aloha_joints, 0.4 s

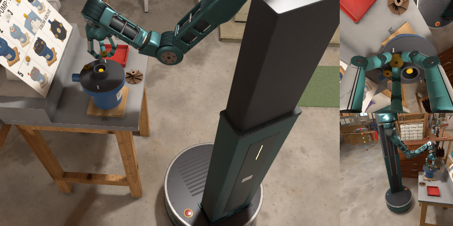R joints -58 29 96 -37 -104 -130, 376 355 221, -1 0 -100, -99 15 1, 21, tips 0 -19 152, 16 9 152, -16 9 152. Torso joints 774. Base. Camera -533 507 1050, 54 -25 -81, -42 -91 0
[-1.015, 0.513, 1.682, -0.649, -1.823, -2.268, 0.14, 0.000, -0.019, 0.152, 0.016, 0.009, 0.152, -0.016, 0.009, 0.152, 0.774, 0.000, 0.000, 0.000]

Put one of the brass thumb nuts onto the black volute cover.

[-0.999, 0.501, 1.633, -0.639, -1.765, -2.235, 0.04, 0.000, -0.003, 0.144, -0.005, -0.003, 0.139, 0.006, -0.003, 0.139, 0.774, 0.000, 0.000, 0.000]
